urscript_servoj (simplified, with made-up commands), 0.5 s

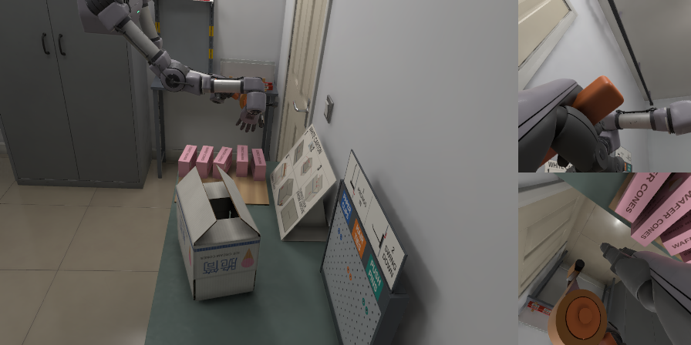R joints 38 2 55 55 -98 97, 587 -85 1094, -1 100 0, -12 0 -99, 31, tips 60 102 75, 30 143 97, 5 153 102, -20 145 97, -44 122 86. L joints 11 -3 68 123 -80 -74, 450 -35 1141, -4 -100 1, -50 1 -86, 6, tips 15 -10 124, 20 -33 78, 5 -30 77, -10 -25 73, -24 -26 78. Torso joints 694. Base. Camera 519 -1721 1803, 6 84 -53, 100 -2 8
right: servoj([0.6617, 0.0345, 0.9642, 0.9594, -1.7044, 1.6952])
right: rq_move(172)
right: set_thumb([0.060, 0.102, 0.075])
right: set_index([0.030, 0.143, 0.097])
right: set_middle([0.005, 0.153, 0.102])
right: set_ring([-0.020, 0.145, 0.097])
right: set_little([-0.044, 0.122, 0.086])
left: servoj([0.1850, -0.0547, 1.1802, 2.1381, -1.3963, -1.2979])
left: rq_move(239)
left: set_thumb([0.015, -0.010, 0.124])
left: set_index([0.020, -0.033, 0.078])
left: set_middle([0.005, -0.030, 0.077])
left: set_ring([-0.010, -0.025, 0.073])
left: set_little([-0.024, -0.026, 0.078])
set_torso([0.694])
set_base([0.000, 0.000, 0.0000])

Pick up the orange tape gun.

right: servoj([0.6636, 0.0616, 0.9541, 1.0070, -1.6890, 1.0288])
right: rq_move(178)
right: set_thumb([0.057, 0.104, 0.074])
right: set_little([-0.045, 0.122, 0.085])
left: servoj([0.0084, -0.0101, 1.6138, 2.0803, -1.1874, -1.0579])
left: rq_move(238)
left: set_index([0.020, -0.033, 0.074])
left: set_middle([0.005, -0.030, 0.070])
left: set_ring([-0.010, -0.026, 0.068])
set_base([0.000, 0.000, 0.0001])
